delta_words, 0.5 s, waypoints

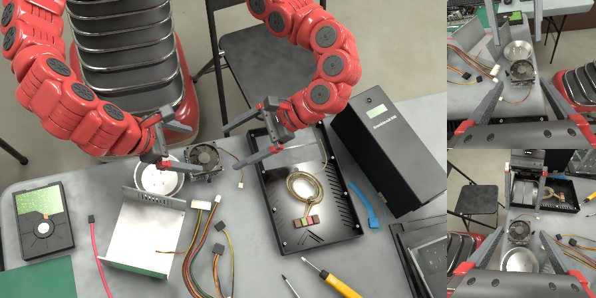R 19 872 373, 66 73 18, 27 0 -96, 80. L 112 911 399, -72 67 -20, -27 0 96, 80. Camera 991, 9 91 39, 100 -10 0

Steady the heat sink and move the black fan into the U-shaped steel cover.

R right 13 down 63 away 8 tipaway 0 L left 22 down 60 near 4 tipaway 0
